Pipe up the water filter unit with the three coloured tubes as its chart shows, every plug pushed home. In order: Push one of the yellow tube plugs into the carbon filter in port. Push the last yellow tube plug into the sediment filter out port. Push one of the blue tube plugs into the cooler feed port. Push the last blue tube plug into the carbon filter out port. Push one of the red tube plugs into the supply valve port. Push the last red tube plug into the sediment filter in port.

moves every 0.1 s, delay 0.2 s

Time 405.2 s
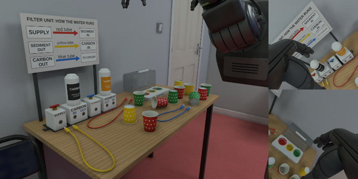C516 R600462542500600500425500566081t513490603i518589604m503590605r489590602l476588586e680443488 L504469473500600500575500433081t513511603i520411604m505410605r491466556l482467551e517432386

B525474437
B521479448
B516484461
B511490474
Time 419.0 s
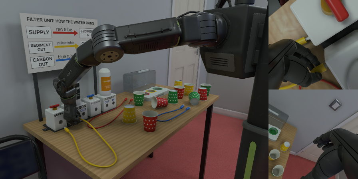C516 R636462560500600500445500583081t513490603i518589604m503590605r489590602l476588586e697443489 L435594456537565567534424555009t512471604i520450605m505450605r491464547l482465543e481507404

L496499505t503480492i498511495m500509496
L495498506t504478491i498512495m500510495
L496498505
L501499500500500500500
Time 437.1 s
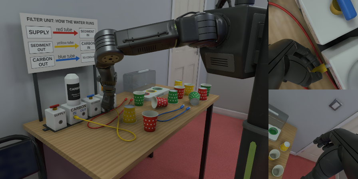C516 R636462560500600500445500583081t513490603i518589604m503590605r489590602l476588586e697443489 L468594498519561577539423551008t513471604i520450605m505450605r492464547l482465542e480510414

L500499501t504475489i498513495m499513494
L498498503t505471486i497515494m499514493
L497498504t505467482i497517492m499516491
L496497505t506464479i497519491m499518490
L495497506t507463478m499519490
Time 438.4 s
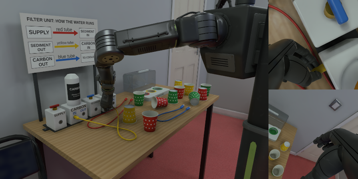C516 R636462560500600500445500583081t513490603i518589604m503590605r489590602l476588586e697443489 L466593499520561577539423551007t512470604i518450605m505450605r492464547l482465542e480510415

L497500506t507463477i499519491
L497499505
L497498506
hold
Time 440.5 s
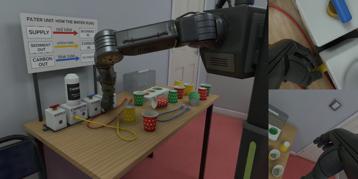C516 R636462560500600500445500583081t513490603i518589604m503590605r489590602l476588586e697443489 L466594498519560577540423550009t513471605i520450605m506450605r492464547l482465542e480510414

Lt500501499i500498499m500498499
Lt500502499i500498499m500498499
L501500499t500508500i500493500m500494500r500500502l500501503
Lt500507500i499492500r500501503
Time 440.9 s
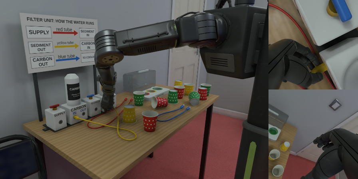C516 R636462560500600500445500583081t513490603i518589604m503590605r489590602l476588586e697443489 L467594499519560577539423550013t513473604i520447605m506447605r492464547l482465542e480510414

Lt500504501i499495501m500497501r500501506l501502505
Li500500501r500501505l500501502
L502496495
L505490488499501501500i500502500l500500501
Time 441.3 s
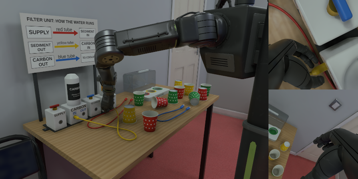C516 R636462560500600500445500583081t513490603i518589604m503590605r489590602l476588586e697443489 L467594499519561577539423550025t513479605i520440605m506442606r492466552l482467547e480510414

L511482485497504502500r500500502
L517475487495507503500
L525470495492512505500l500500501
L533466503490516507500l500500501e498485506
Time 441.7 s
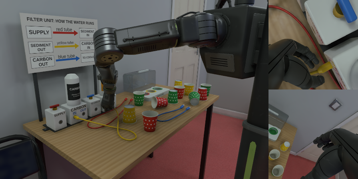C516 R636462560500600500445500583081t513490603i518589604m503590605r489590602l476588586e697443489 L470590495520563575543425551024t513479605i520442605m506443606r492466555l482467548e480508410

L540462512487519509500r500501501l500500501e497481517
L545460517485521510500l500500501
L548458520484523510500l501500502
L549458521484524510500
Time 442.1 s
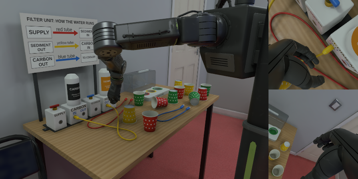C516 R636462560500600500445500583081t513490603i518589604m503590605r489590602l476588586e697443489 L481579497527574562558436551024t513479605i520442605m506443606r492466556l482467549e479502413

L541465517486520509500e503479542
L526477511491513506500e503484529
Le503489515
L504497501
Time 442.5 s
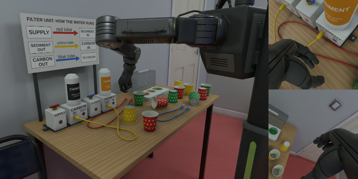C516 R636462560500600500445500583081t513490603i518589604m503590605r489590602l476588586e697442489 L495567502531585542575451545024t513479605i520442605m506443606r492467556l482467550e480496425

L501499499
hold
B499500500
B490501499
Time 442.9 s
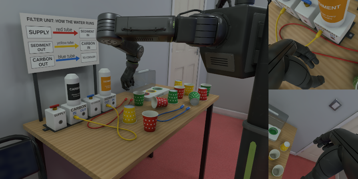C516 R636462560500600500445500583081t513490603i518589604m503590605r489590602l476588586e697443489 L496567502531586541576452544024t513479605i520442605m506443606r492467556l482467550e480495426

B476502497
B463504495
B460504495
B468504496
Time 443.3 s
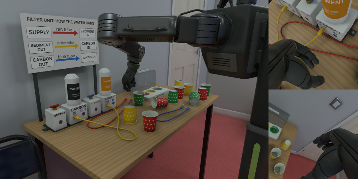C516 R640462554500600499446501584081t513490603i518589604m503590605r489590602l476588586e702443480 L500567497531586540576452543024t513479605i520442605m506443606r492467556l482467550e484495420

B484502498
hold
hold
hold
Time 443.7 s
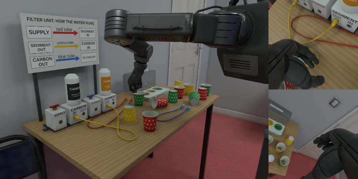C516 R647461543500600500446500584081t513490603i518589604m503590605r489590602l476588586e705442473 L505566488531586541577452542024t513479605i520442605m506443606r492467556l482467550e488495413

hold
hold
hold
hold
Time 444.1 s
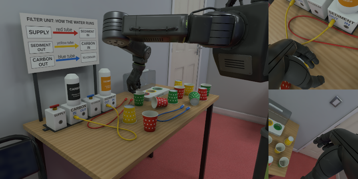C516 R646462545500600500446500584081t513490603i518589604m503590605r489590602l476588586e706443472 L505567489531586541577452542024t513479605i520442605m506443606r492467556l482467550e487495413

hold
hold
hold
hold
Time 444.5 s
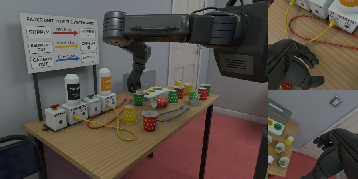C516 R645462545500600500446500584081t513490603i518589604m503590605r489590602l476588586e705443473 L504567490532586540577452543024t513479605i520442605m506443606r492467556l482467550e487495414

L522499507499510506500e505489522
L542499516498520512500e512478544
L560499523497529516500e521473563
L566498525497531518500e530471570
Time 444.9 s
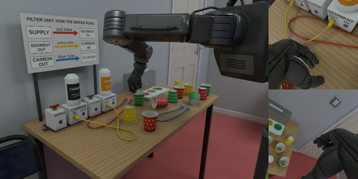C516 R645462544500600500446500584081t513490603i518589604m503590605r489590602l476588586e706443473 L509567491531588537582456536024t513479605i520442605m506443606r492467556l482467550e489493419

L567497524497532518500e538475571
L567497523498532519500e548472571
L567498523498532518500e558471569
L566499523498532518500e567473565
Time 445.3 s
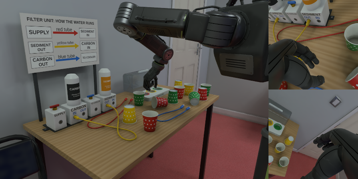C516 R646462545500600500446500584081t513490603i518589604m503590605r489590602l476588586e706442473 L531567499523594524597476505024t513479605i520442605m506443606r492467556l482467550e499484442

L564502523497531517500e566484556
L562507521497529516500e561499547
L556517519498527513500
L550527516499525509500e535533528
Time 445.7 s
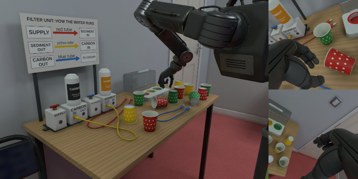C516 R646462545500600500446500584081t513490603i518589604m503590605r489590602l476588586e705443473 L551567507510598515596495471024t513479605i520442605m506443606r492467556l482467550e520477462

L541538513500521506500e519554519
Re500500501 L532546511501517503500e507567510
L523551508501513501500e503571503
L516550505501510500500e500564497
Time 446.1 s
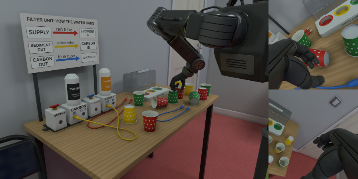C516 R646462545500600500446500584081t513490603i518589604m503590605r489590602l476588586e705442473 L566578513503599511585503448024t513479605i520442605m506443606r492467556l482467550e530491470

L509536501e500544496
hold
hold
hold
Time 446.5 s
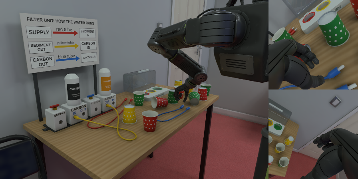C516 R646462545500600500446500584081t513490603i518589604m503590605r489590602l476588586e705443473 L571591514504599511580504440024t513479605i520442605m506443606r492467556l482467550e530507469

L499500499
hold
L500505502504501497500
L502513505511503494500
L504520506515505492500e490529488
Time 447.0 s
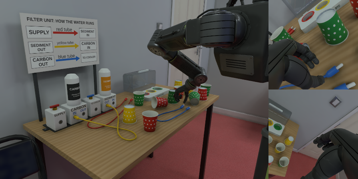C516 R646462545500600500446500584081t513490603i518589604m503590605r489590602l476588586e705443473 L571592514504599512580503440024t513479605i520442605m506443606r492467556l482467550e530508469

L504523504513504493500e490536485
L502521502509503495500e492535485
L501518500e495527488
L500513499e498521491
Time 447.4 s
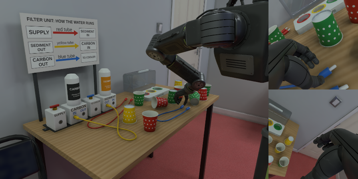C516 R646462545500600500446500584081t513490603i518589604m503590605r489590602l476588586e705443473 L572598517512596524578506438024t513479605i520442605m506443606r492467556l482467550e527518465

Le499512495
hold
L499501499
hold
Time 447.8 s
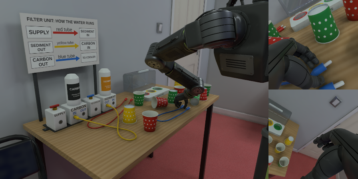C516 R646462545500600500446500584081t513490603i518589604m503590605r489590602l476588586e705443473 L572602517514595527577506437024t513479605i520442605m506443606r492467556l482467550e527522463

hold
Lt499494500i500505500m500506500
hold
Lt499493500i500506500m500506500
Lt500493500i500506500m499506500
